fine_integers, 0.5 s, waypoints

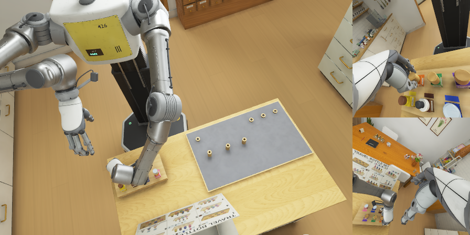R 563 8 547, 0 0 -100, 100 0 0, 104, tips 9 -10 133, 25 112 135, 7 113 135, -11 113 131. L 537 -29 96, 1 0 -100, 70 71 1, 18, tips 15 -32 134, 27 -69 136, 6 -64 134, -11 -46 60. Base. Camera 951 365 1253, -51 -9 -86, 5 99 -13
56269,817,54745,-22205,-22207,31,10370,876,-996,13307,2490,11223,13492,653,11267,13535,-1139,11307,13135,53742,-2932,9627,11894,28940,5,1829,1546,-3184,13433,2660,-6865,13604,640,-6400,13448,-1082,-4580,6012,0,0,0

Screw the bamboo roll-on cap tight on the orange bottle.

56213,1058,54773,-22210,-22218,25,10370,876,-993,13308,2491,11222,13493,655,11266,13535,-1140,11305,13136,53678,-2866,9629,-3212,31163,84,2988,1434,-2715,13385,2656,-7399,13599,641,-7273,13466,-1076,-4328,6610,26,-11,-6
